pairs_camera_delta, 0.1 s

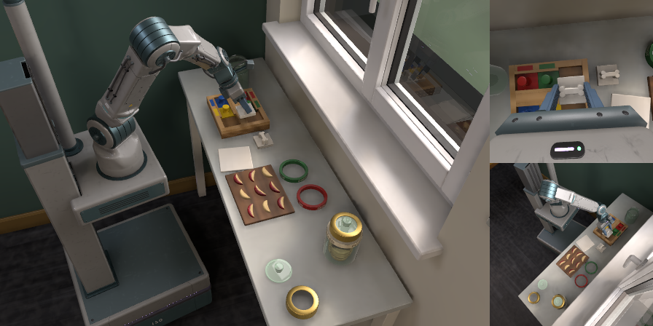R 3 -204 1581, 43 53 73, 30 68 -67, 47. Base. Camera 1079, -1 -70 -71

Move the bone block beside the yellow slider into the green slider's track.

position x=+23 y=-1 z=+9 rotation rx=+0.6 ry=+1.2 rz=-1.2 grip=-6 | base forward=+0 left=+0 turn_left=+0.0
